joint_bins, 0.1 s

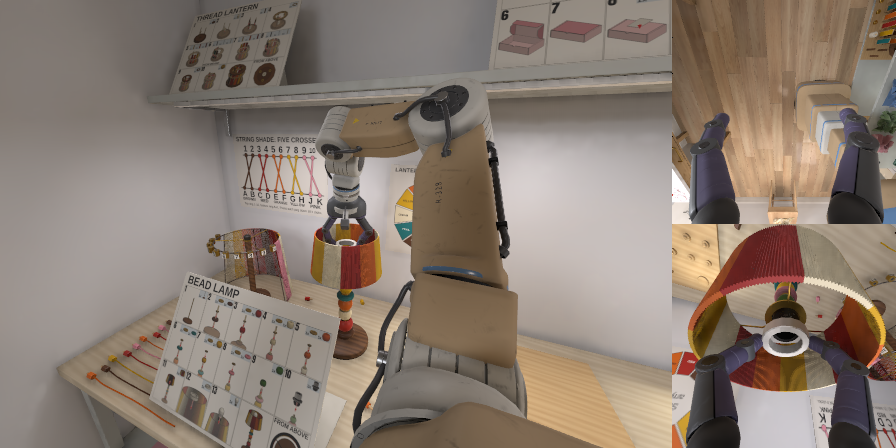R joints 3 137 -19 87 -69 28 74, 259 -692 323, 9 -33 -94, 97 25 0, 49, tips 0 -31 145, 0 34 146. L joints 139 28 -137 75 -83 44 -147, 435 362 296, 0 0 -100, 0 -100 0, 126, tips 0 75 146, 0 -74 147. Torso joints 483. Base. Head -69 19. Camera 56 -88 595, 34 -88 -33, -93 -36 0

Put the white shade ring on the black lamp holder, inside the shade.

128 127 128 129 128 127 129 70 128 128 128 128 128 128 128 128 128 128 128 128 128 255 128 128 128 128 128 128 128 128 128 128 128 128
